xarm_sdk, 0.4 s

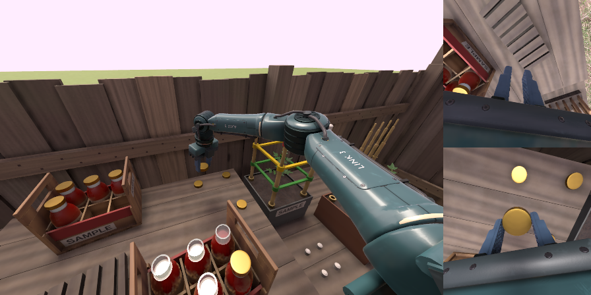R 614 -123 182, 14 6 -99, 43 -90 0, 45. L 378 333 280, 0 0 -100, -78 63 0, 20. Base. Camera 115 -30 564, 82 -29 -50, -33 -94 0
right.set_servo_cartesian([614.4, -122.5, 182.3, 179.8, -8.5, 25.5])
right.set_gripper_position(346)
left.set_servo_cartesian([377.8, 333.1, 280.2, 179.9, -0.1, -128.9])
left.set_gripper_position(152)
base.move(0.0, 0.0, 0.0)

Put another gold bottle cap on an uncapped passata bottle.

right.set_servo_cartesian([566.0, -125.0, 252.7, 180.0, -8.4, 52.0])
right.set_gripper_position(270)
left.set_servo_cartesian([377.8, 332.8, 280.4, 179.9, 0.0, -128.9])
base.move(-0.2, 0.0, 0.0)
